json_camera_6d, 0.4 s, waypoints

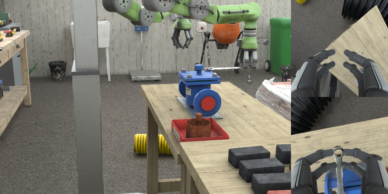R 468 -128 1788, 0 97 24, -1 24 -97, 18, tips 18 -19 131, 18 15 129, -18 11 130, -18 -15 129. L 203 -283 2155, 1 96 26, 83 14 -54, 22, tips 18 19 147, 18 -19 147, -18 -19 146, -18 19 146. Base. Camera 1315, -1 -96 -26
{"right": {"position": [0.468, -0.128, 1.788], "rotation": [1.000, 0.001, -0.015, -0.015, 0.240, -0.971], "gripper": 0.018, "thumb": [0.018, -0.019, 0.131], "index": [0.018, 0.015, 0.129], "middle": [-0.018, 0.011, 0.130], "ring": [-0.018, -0.015, 0.129]}, "left": {"position": [0.203, -0.283, 2.155], "rotation": [0.561, -0.222, 0.798, 0.828, 0.141, -0.543], "gripper": 0.022, "thumb": [0.018, 0.019, 0.147], "index": [0.018, -0.019, 0.147], "middle": [-0.018, -0.019, 0.146], "ring": [-0.018, 0.019, 0.146]}, "base": [0.000, 0.000, 0.000]}

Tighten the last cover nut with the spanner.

{"right": {"position": [0.467, -0.128, 1.788], "rotation": [1.000, 0.002, -0.014, -0.014, 0.153, -0.988], "gripper": 0.003, "thumb": [0.018, -0.002, 0.120], "index": [0.019, -0.009, 0.111], "middle": [-0.017, -0.011, 0.112], "ring": [-0.017, 0.010, 0.113]}, "left": {"position": [0.202, -0.283, 2.155], "rotation": [0.561, -0.223, 0.797, 0.828, 0.141, -0.543], "gripper": 0.021, "thumb": [0.019, 0.018, 0.147], "index": [0.018, -0.019, 0.146], "middle": [-0.018, -0.019, 0.147], "ring": [-0.018, 0.019, 0.147]}, "base": [0.000, 0.000, 0.000]}
